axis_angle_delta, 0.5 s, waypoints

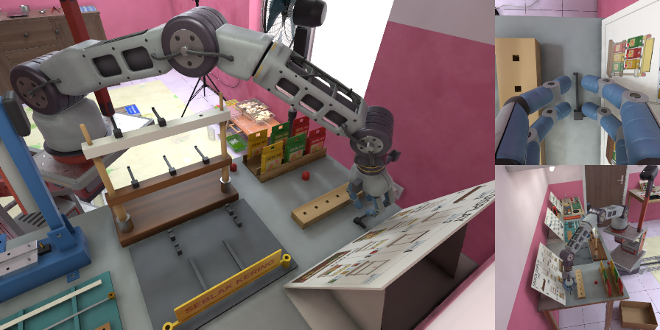R 1099 94 48, 25 19 -95, 77 -63 8, 10, tips 18 -14 146, 18 13 146, -18 13 146, -18 -16 147. Base. Camera 946 -460 572, -24 73 -64, 95 32 1

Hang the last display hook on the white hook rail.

position: 0.0 0.0 -2.7; gripper: 1.3; thumb: 0.0 -0.1 0.0; index: 0.0 0.1 0.1; middle: 0.0 0.2 0.0; ring: 0.0 0.1 0.0
base: 0.0 0.0 0.0
